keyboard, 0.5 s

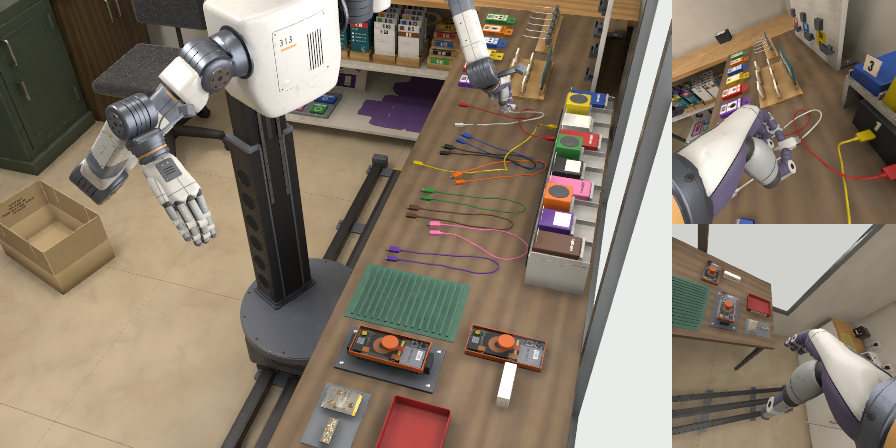R -334 866 1009, 0 100 0, 67 0 -74, 96, tips 15 -12 123, 21 106 124, 4 106 125, -13 107 122, -28 104 102. L 447 1166 1800, 33 94 -7, -28 3 -96, 5, tips 18 -32 106, 18 -59 108, 7 -45 65, -10 -42 58, -21 -41 52. Base. Camera 1237, -4 66 75, 100 6 0

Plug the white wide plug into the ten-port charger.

L> x3 B 67 -129 0.2
